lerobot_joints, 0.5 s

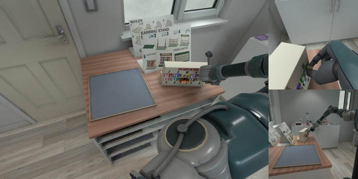R joints 56 121 -104 99 -146 52 -3, 111 -779 921, 39 -51 -77, -80 -60 0, 0, tips 16 37 124, 16 57 125, 7 45 63, -10 43 56, -22 42 51. Torso joints 701. Base. Head -50 48. Camera 101 -68 1421, 43 -51 -74, -77 -64 0
{"j1.pos": 55.7, "j2.pos": 121.1, "j3.pos": -104.2, "j4.pos": 98.6, "j5.pos": -146.2, "j6.pos": 52.2, "j7.pos": -3.3, "grip.pos": 0, "thumb_x.pos": 15.9, "thumb_y.pos": 37.0, "thumb_z.pos": 123.9, "index_x.pos": 16.0, "index_y.pos": 56.5, "index_z.pos": 124.9, "middle_x.pos": 6.6, "middle_y.pos": 45.3, "middle_z.pos": 63.1, "ring_x.pos": -9.9, "ring_y.pos": 42.8, "ring_z.pos": 55.9, "little_x.pos": -21.8, "little_y.pos": 41.9, "little_z.pos": 50.8, "t1.pos": 701.0, "forward.pos": 0.0, "left.pos": 0.0, "turn_left.pos": 0.0, "pan.pos": -50.0, "tilt.pos": 47.7}

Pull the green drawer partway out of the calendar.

{"j1.pos": 55.6, "j2.pos": 121.9, "j3.pos": -104.7, "j4.pos": 99.9, "j5.pos": -146.9, "j6.pos": 52.4, "j7.pos": -2.5, "grip.pos": 0, "thumb_x.pos": 18.0, "thumb_y.pos": 64.0, "thumb_z.pos": 111.9, "index_x.pos": 21.0, "index_y.pos": 31.4, "index_z.pos": 112.9, "middle_x.pos": 6.6, "middle_y.pos": 45.3, "middle_z.pos": 63.0, "ring_x.pos": -10.0, "ring_y.pos": 42.8, "ring_z.pos": 55.9, "little_x.pos": -21.5, "little_y.pos": 41.9, "little_z.pos": 50.7, "t1.pos": 701.0, "forward.pos": 0.0, "left.pos": 0.0, "turn_left.pos": 0.0, "pan.pos": -49.9, "tilt.pos": 47.7}
